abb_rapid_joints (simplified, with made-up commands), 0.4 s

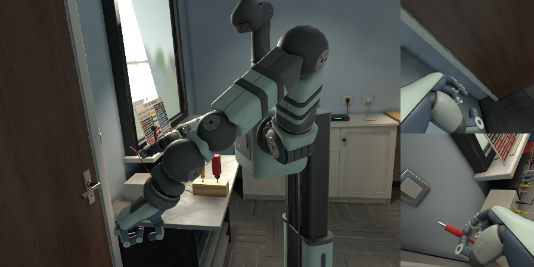R joints 131 103 34 118 12 49 22, 496 -505 310, 97 10 -21, 0 -90 -44, 0, tips 14 31 91, 17 45 92, 6 38 53, -8 36 47. L joints 169 34 -23 107 -7 -26 -39, 477 380 407, -3 -17 -99, -99 16 0, 13, tips 14 -21 91, 14 -58 92, 6 -37 62, -8 -34 56. Torso joints 832. Base. Camera 448 892 739, -19 -95 -25, -97 22 -8
T_ROB_R: MoveAbsJ [131.1,103.5,34.0,117.7,12.4,49.4,21.6], v10, fine, tool0;
T_ROB_R: g_MoveTo 0.0;
T_ROB_R: Set_thumb [14.1,30.8,90.7];
T_ROB_R: Set_index [16.6,44.8,91.6];
T_ROB_R: Set_middle [5.7,38.1,52.8];
T_ROB_R: Set_ring [-8.3,36.0,47.0];
T_ROB_L: MoveAbsJ [169.0,33.9,-22.5,107.1,-6.9,-25.9,-38.7], v10, fine, tool0;
T_ROB_L: g_MoveTo 13.5;
T_ROB_L: Set_thumb [14.2,-21.3,90.6];
T_ROB_L: Set_index [14.1,-57.6,91.6];
T_ROB_L: Set_middle [5.5,-37.0,62.4];
T_ROB_L: Set_ring [-8.1,-33.9,55.8];
Set_torso [832.2];
Set_base [0.0,0.0,0.0];

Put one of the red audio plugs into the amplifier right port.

T_ROB_R: MoveAbsJ [129.7,115.9,49.9,122.9,12.9,34.5,14.5], v300, fine, tool0;
T_ROB_R: Set_thumb [15.1,37.7,87.5];
T_ROB_R: Set_index [17.1,39.2,88.4];
T_ROB_R: Set_middle [5.8,38.1,52.7];
T_ROB_R: Set_ring [-8.3,36.3,47.6];
T_ROB_L: MoveAbsJ [169.0,33.9,-22.5,107.1,-6.9,-25.8,-38.6], v10, fine, tool0;
T_ROB_L: g_MoveTo 14.1;
T_ROB_L: Set_thumb [14.2,-21.2,90.6];
T_ROB_L: Set_index [14.0,-57.5,91.6];
T_ROB_L: Set_middle [5.5,-36.4,61.7];
T_ROB_L: Set_ring [-8.9,-33.9,56.3];
Set_base [0.0,-0.1,0.0];
